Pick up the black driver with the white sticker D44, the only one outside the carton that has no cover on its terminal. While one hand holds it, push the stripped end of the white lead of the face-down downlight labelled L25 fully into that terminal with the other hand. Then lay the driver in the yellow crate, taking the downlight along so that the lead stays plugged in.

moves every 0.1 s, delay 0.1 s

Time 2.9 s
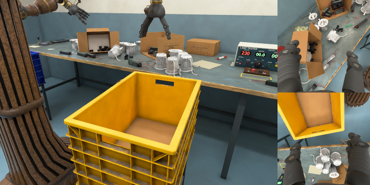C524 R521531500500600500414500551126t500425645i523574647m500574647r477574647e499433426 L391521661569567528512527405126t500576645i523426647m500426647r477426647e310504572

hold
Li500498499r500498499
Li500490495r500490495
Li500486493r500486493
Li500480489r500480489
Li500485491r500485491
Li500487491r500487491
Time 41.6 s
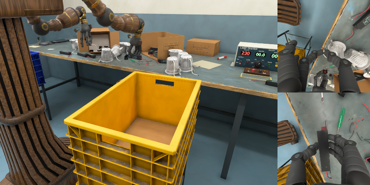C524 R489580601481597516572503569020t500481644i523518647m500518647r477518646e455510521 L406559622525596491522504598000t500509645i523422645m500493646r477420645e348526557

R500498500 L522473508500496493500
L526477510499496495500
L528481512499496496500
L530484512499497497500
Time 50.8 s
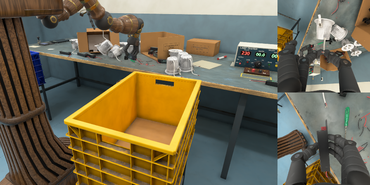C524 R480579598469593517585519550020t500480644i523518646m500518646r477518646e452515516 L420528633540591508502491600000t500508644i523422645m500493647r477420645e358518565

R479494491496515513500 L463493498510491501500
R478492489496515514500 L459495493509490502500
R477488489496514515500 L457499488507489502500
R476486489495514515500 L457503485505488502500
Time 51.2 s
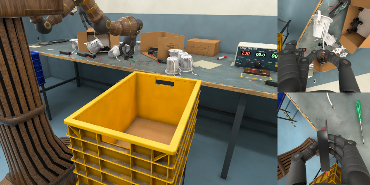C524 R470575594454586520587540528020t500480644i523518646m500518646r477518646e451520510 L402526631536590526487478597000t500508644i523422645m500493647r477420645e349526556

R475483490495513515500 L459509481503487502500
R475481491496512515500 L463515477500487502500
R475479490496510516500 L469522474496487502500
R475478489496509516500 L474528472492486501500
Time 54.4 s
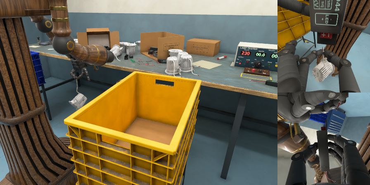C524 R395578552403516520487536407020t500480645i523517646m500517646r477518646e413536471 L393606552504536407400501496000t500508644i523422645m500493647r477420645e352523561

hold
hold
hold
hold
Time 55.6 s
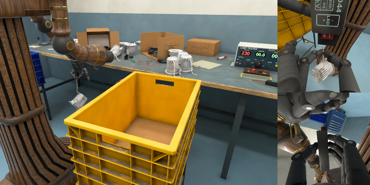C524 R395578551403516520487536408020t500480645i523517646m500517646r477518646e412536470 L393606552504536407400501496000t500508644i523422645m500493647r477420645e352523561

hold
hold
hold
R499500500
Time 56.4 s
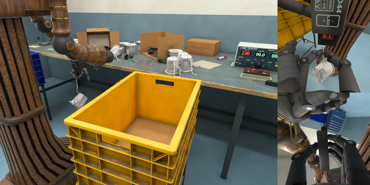C524 R395578552403516520487536408020t500480645i523517646m500517646r477518646e412536471 L393606552504536407400501496000t500508644i523422645m500493647r477420645e352523562

hold
R500499499
hold
hold
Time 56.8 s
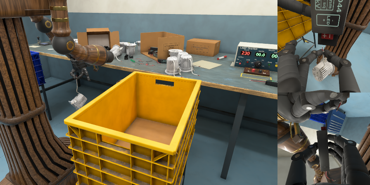C524 R395578551403516520487536408020t500480645i523517646m500517646r477518646e412536471 L393606552504536407400501496000t500508644i523422645m500493647r477420645e352523562

hold
hold
hold
hold
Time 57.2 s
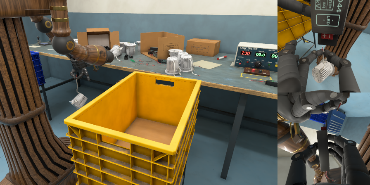C524 R395578551403516520487536408020t500480645i523517646m500517646r477518646e412536471 L393606552504536407400501496000t500508644i523422645m500493647r477420645e352523562

hold
hold
hold
hold
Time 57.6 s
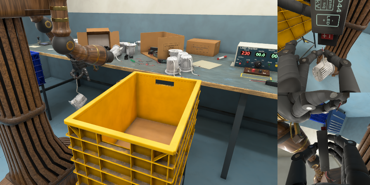C524 R395578551403516520487536408020t500480645i523517646m500517646r477518646e412536471 L393606552504536407400501496000t500508644i523422645m500493647r477420645e352523562

hold
hold
hold
hold
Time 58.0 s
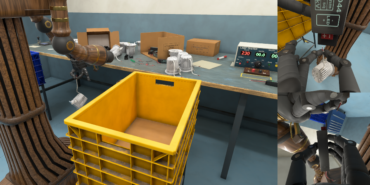C524 R395578552403516520487536408020t500480645i523517646m500517646r477518646e413536471 L393606552504536407400501496000t500508644i523422645m500493647r477420645e352523562

hold
hold
hold
L500499500
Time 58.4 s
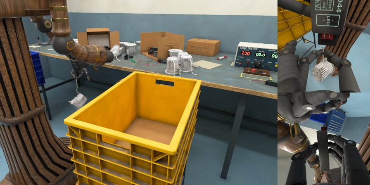C524 R395578551403516520487536408020t500480645i523517646m500517646r477518646e412536471 L393606552504536407400501496000t500508644i523422645m500493647r477420645e351523561

L501499500499500500500
hold
hold
L499500500
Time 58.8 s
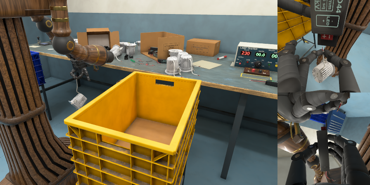C524 R395578552403516520487536408020t500480645i523517646m500517646r477518646e413536471 L393606552504535407400501496000t500508644i523422645m500493647r477420645e352522563

hold
hold
hold
hold
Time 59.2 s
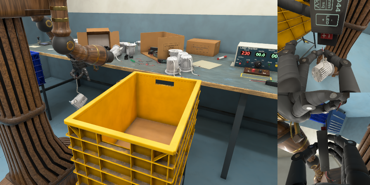C524 R395578552403516520487536408020t500480645i523517646m500517646r477518646e413536471 L393606552504536407400501496000t500508644i523422645m500493647r477420645e352522563

hold
hold
L500499500
hold
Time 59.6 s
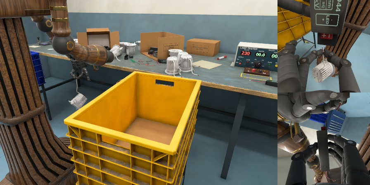C524 R395578551403516520487536408020t500480645i523517646m500517646r477518646e413536471 L393606552504536407400501496000t500508644i523422645m500493647r477420645e352522563

hold
hold
hold
hold
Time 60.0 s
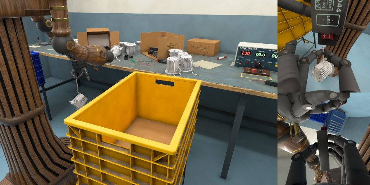C524 R395578551403516520487536408020t500480645i523517646m500517646r477518646e412536471 L393606552504536407400501496000t500508644i523422645m500493647r477420645e352522563

hold
hold
hold
hold
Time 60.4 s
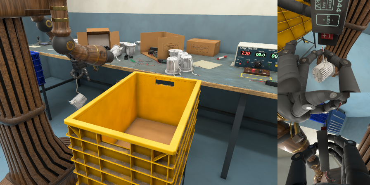C524 R395578551403516520487536408020t500480645i523517646m500517646r477518646e412536471 L393606552504536407400501496000t500508644i523422645m500493647r477420645e352522563

hold
hold
hold
hold
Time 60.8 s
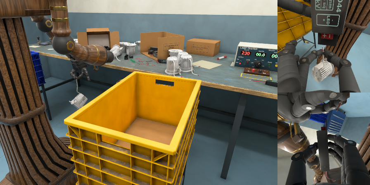C524 R395578552403516520487536408020t500480645i523517646m500517646r477518646e413536471 L393606552504536407400501496000t500508644i523422645m500493647r477420645e352522563

hold
hold
R500500500498500500500
R501501501496500500500
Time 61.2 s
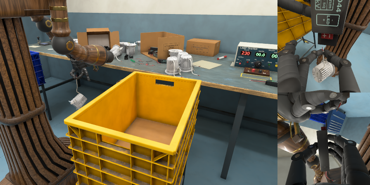C524 R395578551403516520487535407020t500480645i523517646m500517646r477518646e412536470 L393606552504536407400501496000t500508644i523422645m500493647r477420645e352522563

R501502500493500501500
R501503499490501501500
R502504498488502501500
R502504498486502501500
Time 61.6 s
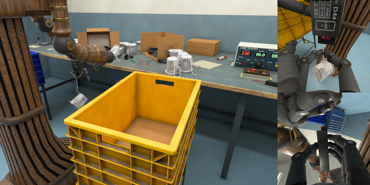C524 R396580551403517519485521403020t500480645i523517646m500517646r477518646e413536471 L393606552504536407400501496000t500508644i523422645m500493647r477420645e352522563

R502504499486501501500
R502505499487501502500
R502506499490501501500
R501507499494501500500
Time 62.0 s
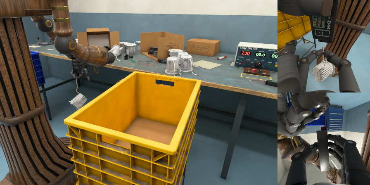C524 R397582551403519517483502401020t500480645i523517646m500517646r477518646e415536472 L393606552504536407400501496000t500508644i523422645m500493647r477420645e352522563

R500508499497500500500
R499508499
R499504499
hold
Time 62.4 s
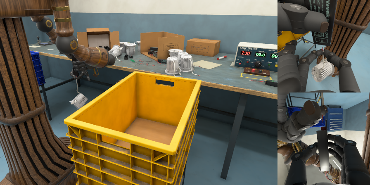C524 R397585550403519516483499401020t500480645i523517646m500517646r477518646e416536474 L393606552504536407400501496000t500507644i523422645m500493647r477420645e352522563

hold
hold
R500500500
R500500500
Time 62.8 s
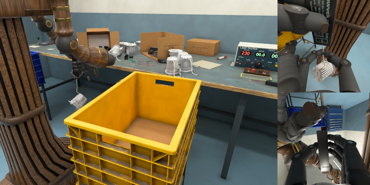C524 R397585550403519516483499401020t500480645i523517646m500517646r477518646e416536473 L393606552504536407400501496000t500507644i523422645m500493647r477420645e352522563

hold
hold
hold
hold
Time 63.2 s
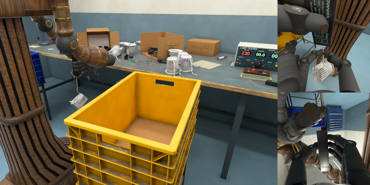C524 R397585550403519516483499401020t500480645i523517646m500517646r477518646e416536474 L393606552504536407400501496000t500507644i523422645m500493647r477420645e352522563

hold
hold
hold
hold
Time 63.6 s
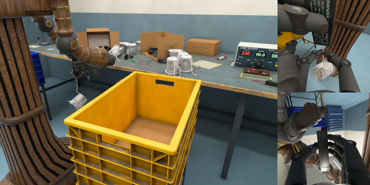C524 R397585551403519516483499401020t500480645i523517646m500517646r477518646e416536474 L393606552504535407400501496000t500507644i523422645m500493647r477420645e352522563

hold
hold
hold
hold
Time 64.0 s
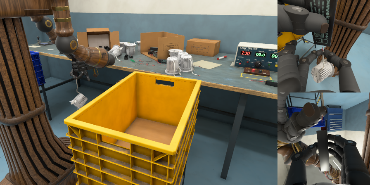C524 R396585550403519516483499401020t500480645i523517646m500517646r477518646e416536473 L393606552505536407400501495000t500507644i523422645m500493647r477420645e352522563

R500501502
R500503503t500530485i500483493m500483493
R500503503
R500502502
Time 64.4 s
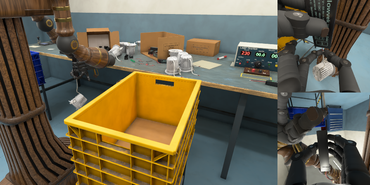C524 R397586551403519516483499401020t500480645i523517646m500517646r477518646e416536475 L393606552504536407400501496000t500507644i523422645m500493647r477420645e353522563

R499501501
hold
hold
hold
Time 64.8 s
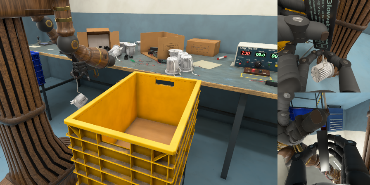C524 R396587552403519516483499401020t500480645i523517646m500517646r477518646e416536475 L393606552504536407400501496000t500507644i523422645m500493647r477420645e352522563

hold
hold
hold
hold
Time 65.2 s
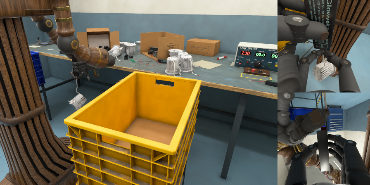C524 R396587552403519516483499401020t500480645i523517646m500517646r477518646e416536475 L393606552504536407400501496000t500507644i523422645m500493647r477420645e352522563

hold
hold
hold
hold
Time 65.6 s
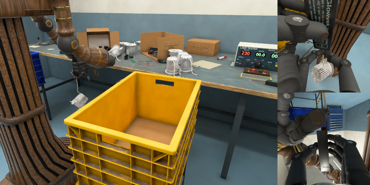C524 R396587552403519516483499401020t500480645i523517646m500517646r477518646e416536475 L393606552504536407400501496000t500507644i523422645m500493647r477420645e352522563

hold
R501500500 L499498500
R501501500 L499497500
R500501499 L500497499
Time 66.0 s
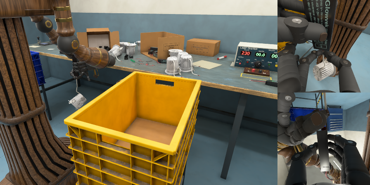C524 R397587552403519516483499401020t500480645i523517646m500517646r477518646e416536475 L393606552504536407400501496000t500507644i523422645m500493647r477420645e352522562

hold
L500498500
R499500500
L500498500
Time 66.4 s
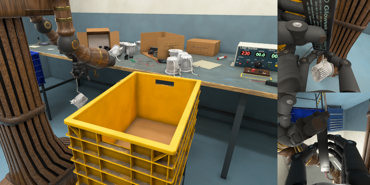C524 R397587552403519517483499401020t500480645i523517646m500517646r477518646e416536475 L393605552504536407400501496000t500507644i523422645m500493647r477420645e351524560

R499500500
hold
R500501500
hold
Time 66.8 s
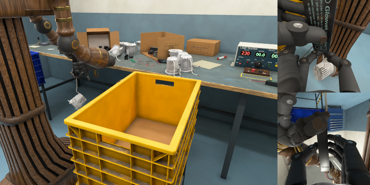C524 R397587552403519516483499401020t500480645i523517646m500517646r477518646e417536476 L393605552504536407400501496000t500508644i523422645m500493647r477420645e351524560

hold
hold
R500500499
hold
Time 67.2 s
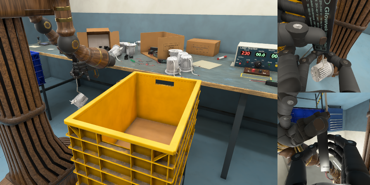C524 R397587552403519516483499401020t500480645i523517646m500517646r477518646e417536476 L393605552504536407400501496000t500508644i523422645m500493647r477420645e351524560

L500499500
hold
hold
hold
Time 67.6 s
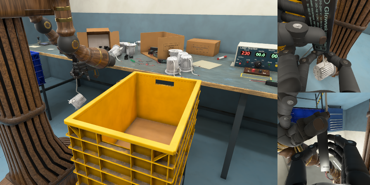C524 R397587552403519516483499401020t500480645i523517646m500517646r477518646e417536476 L393605552504536407400501496000t500508644i523422645m500493647r477420645e351524560

hold
hold
hold
hold
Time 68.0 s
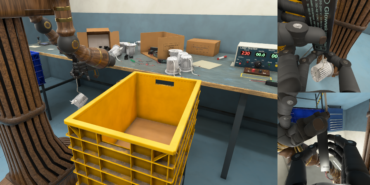C524 R397587552403519516483499401020t500480645i523517646m500517646r477518646e417536476 L393605552504536407400501496000t500508644i523422645m500493647r477420645e351524560

hold
hold
hold
hold
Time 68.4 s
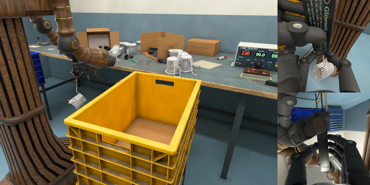C524 R397587552403519516483499401020t500480645i523517646m500517646r477518646e417536476 L393605552504536407400501496000t500508644i523422645m500493647r477420645e351524560

hold
hold
hold
hold
